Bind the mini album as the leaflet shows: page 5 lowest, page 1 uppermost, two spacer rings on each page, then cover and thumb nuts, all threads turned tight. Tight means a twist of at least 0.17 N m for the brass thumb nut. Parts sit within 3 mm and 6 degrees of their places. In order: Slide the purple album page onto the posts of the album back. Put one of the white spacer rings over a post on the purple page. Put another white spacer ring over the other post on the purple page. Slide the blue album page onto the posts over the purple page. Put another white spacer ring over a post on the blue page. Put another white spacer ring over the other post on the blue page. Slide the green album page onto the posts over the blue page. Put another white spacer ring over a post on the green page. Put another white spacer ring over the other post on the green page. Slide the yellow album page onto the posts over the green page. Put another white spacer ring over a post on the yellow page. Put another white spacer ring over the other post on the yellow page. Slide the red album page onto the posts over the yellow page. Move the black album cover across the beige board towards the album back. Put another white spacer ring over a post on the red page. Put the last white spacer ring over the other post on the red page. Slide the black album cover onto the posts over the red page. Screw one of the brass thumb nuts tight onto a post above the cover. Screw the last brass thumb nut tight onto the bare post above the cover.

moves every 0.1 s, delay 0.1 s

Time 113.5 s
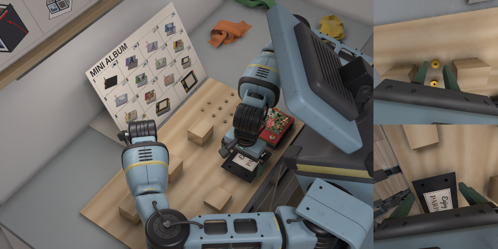C549 R538794463500600500418500557109e572723531 L467795451500600500581500558037e486737377

R500506500 L500511500
R500504500 L500506500
hold
hold
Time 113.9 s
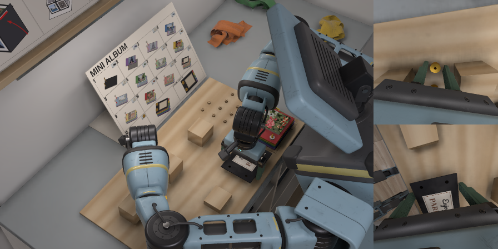C549 R538796463500600500418500558109e572724531 L467799451500600500581500558037e486739377

R500500500500500500490 L500500500500500500480
hold
hold
hold
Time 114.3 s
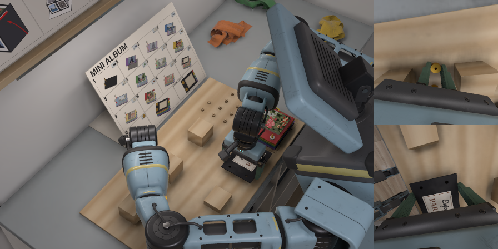C549 R538796463500600500418500558103e572724531 L467799451500600500581500558024e486739377

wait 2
R500491500 L500500500500500500504
R501480501
R502470503
R506465508
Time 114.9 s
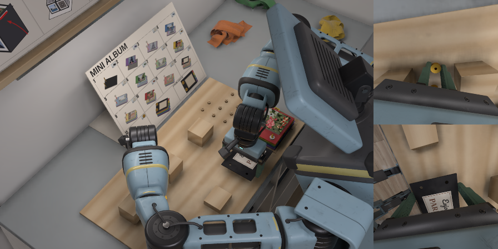C549 R538792463500600500418500558103e573722531 L467799451500600500581500558024e486739377

R516469524
R527478540
R534489550e545493543
R537497553
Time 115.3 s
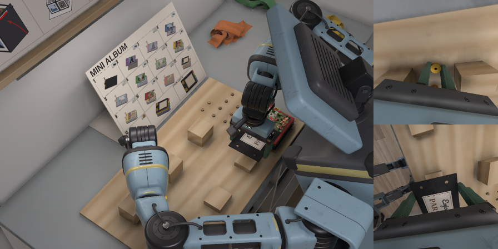C549 R546779477499600500418500558103e587715546 L467799451500600500581500558024e486740377

R534501549
R529503541
R520505529500499499500
R511505517
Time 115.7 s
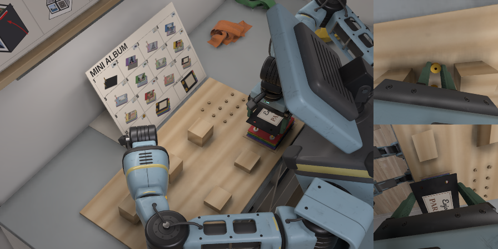C549 R559779497500600500418500558103e606718560 L467799451500600500581500558024e486740377

R505504508
R502503503
R501502501
R500501500
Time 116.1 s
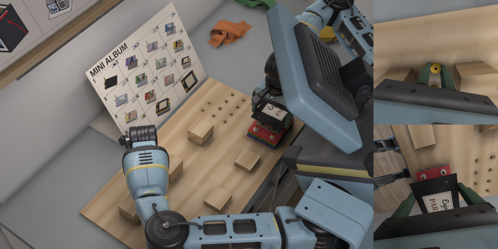C549 R561781500500600500418500557103e609719562 L467799451500600500581500558024e486740377

hold
hold
hold
R496507496501500500500e492498496
R494513492502500500500
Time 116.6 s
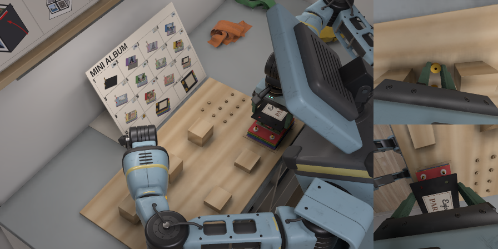C549 R561781500500600500418500557103e609719562 L467799451500600500581500558024e486740377

R495515493 L500500500
R498516497
R499515500
R500512500
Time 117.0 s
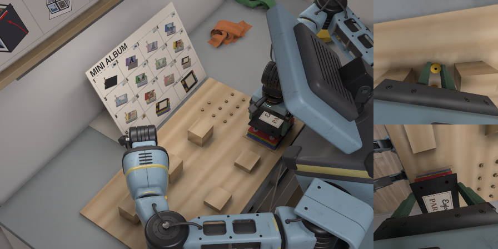C549 R560788498500600501418499557103e603722560 L467799451500600500581500558024e486740377

R500508500
R500506500500500500510
hold
hold
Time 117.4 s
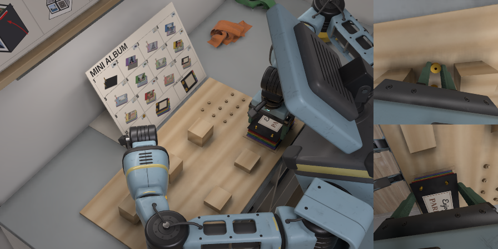C549 R559792498500600501418499557110e603723560 L467799451500600500581500558024e486740377

hold
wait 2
R500496500 L500490500
R500490500 L500479500
R500482500 L500467500e500484500
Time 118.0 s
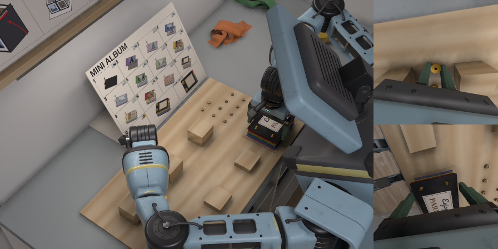C549 R559791498500600501418499557110e603723560 L467798451500600500581500558024e486739377

R501475501e505485499 L502461501500499500500e500480500
R502468505e510481500 L513462505500495500500e500482503
R503463509e515481501 L527469510500490500500e502486507
R506464517e521486504 L541481516500484500500e500489511
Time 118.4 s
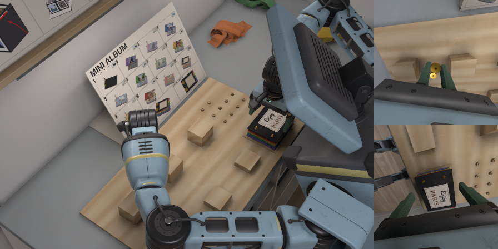C549 R560780499500600501418499557110e606717560 L470782452500600500579500561024e487732377

R508467524e527490507 L552490520501480500500e501491517
R510476532e532495509 L557497522500478500500e500494522
R512484538 L558499522500478500500e501496527
R514492541499500499500 L558500523501478500500e504494531
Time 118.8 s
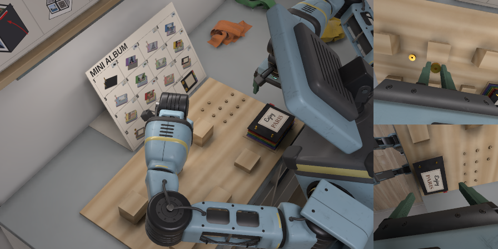C549 R563766509500600501418499557110e618712563 L491776461500600500559500581024e487728385

R514498542 L558500523501477500500e505493534
R513501541 L558500522501477499500e508492538
R513501540500500500500 L557500522501477499500e511493541
R511502535 L557500522501477500500e514493543
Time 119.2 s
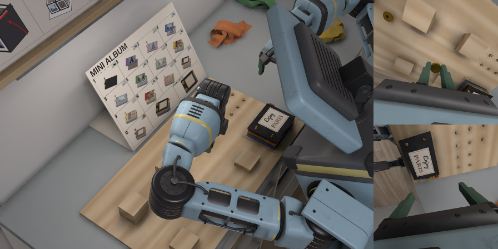C549 R568764528501600500418500557110e634716568 L516776471500600500529500596024e489724400

R509503528 L557500522501478500500e518490544
R506503520 L557500522501478500500
R504504514 L556501521501477500500
R503504508 L551502519501479499500
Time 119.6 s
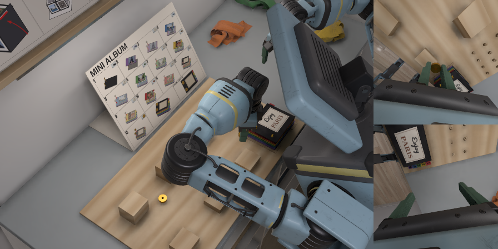C549 R572765541500600500418500557110e643720569 L541776482499600500495500600024e496720420

R502503504 L544503517501483499500
R501502502 L531503512501488500500
R500501501 L518503507501493500500
L508503503
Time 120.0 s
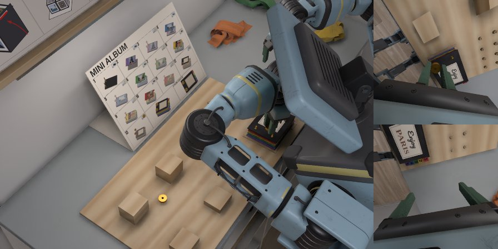C549 R573767543500600500418500557110e645722569 L560778489500600500470500595024e506719435

L502503501500499499500
L500502500
L500501500
L500501500e501497500
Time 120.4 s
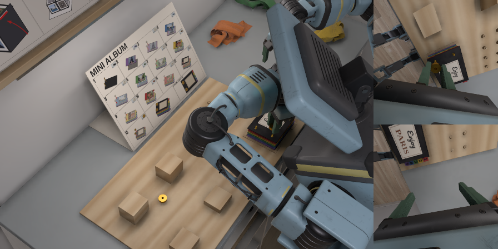C549 R572767543500600500418500557110e645722569 L563779490500600500467500594024e507720437

L500501500
hold
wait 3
R500501500
hold
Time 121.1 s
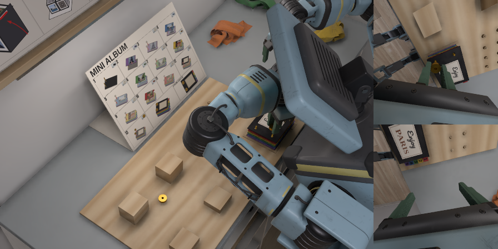C549 R573767543500600501418500557110e645722569 L563779490500600500467500594024e508719437

hold
hold
L502507501
L504513501
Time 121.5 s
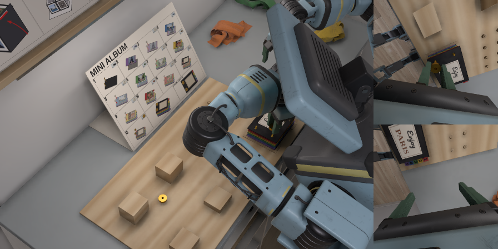C549 R572767543500600501418500557110e645722569 L563779490500600500467500594024e508719437

L503515501
L501514500
L500512500
L500510500
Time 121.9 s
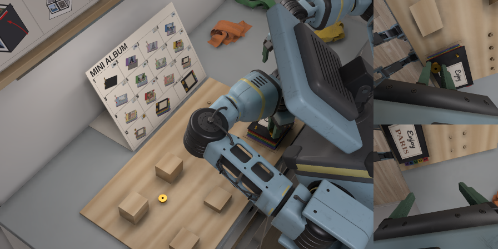C549 R573767543500600501418500557110e645722569 L564786491500600500467500594024e508722438

L500506500
L500503500
L500502500
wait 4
L500502500500524501500
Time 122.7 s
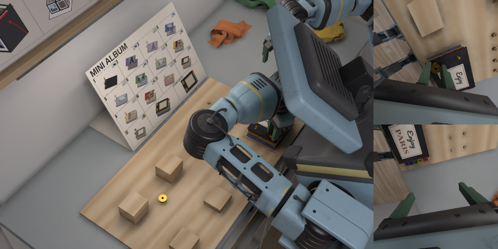C549 R573767543500600501418500557110e645722569 L564788491500600500467500594024e508724439

L500502500499549501500e500504501
L500502500499557500500
L501502500498558500500
L501502500498559500500
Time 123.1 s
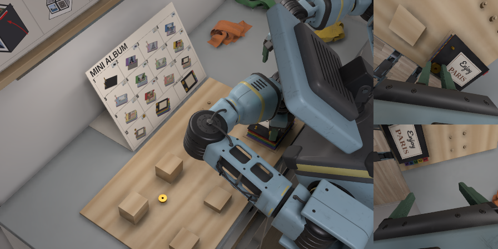C549 R573767543500600501418500557110e645722569 L564788491500600501523500597024e508726439

L501502500499559500500e500506501
L501502500499558500500
L501502500499558500500
L501502500498559500500e500505501
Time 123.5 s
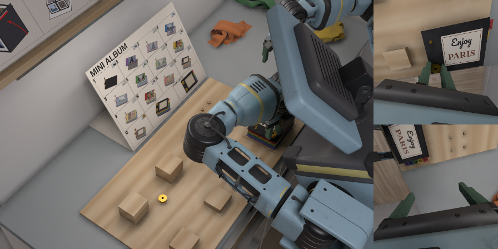C549 R572767543500600501418500557110e645722569 L564788491500600500590500544024e507728439

L501501500498559500500
L501501500499559500500
L501501500499559500500e500502500
L501501500499558500500
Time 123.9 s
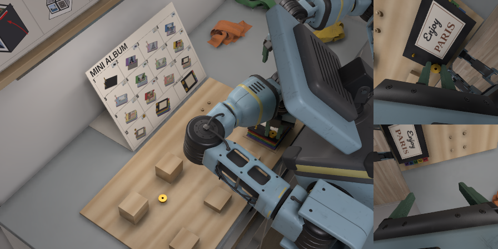C549 R572767543500600501418500557110e645722569 L563788491500600500591500459024e507731439

L501501500499558500500
L501501500499558500500
L501501500499558500500
L501501500499558500500e501501501
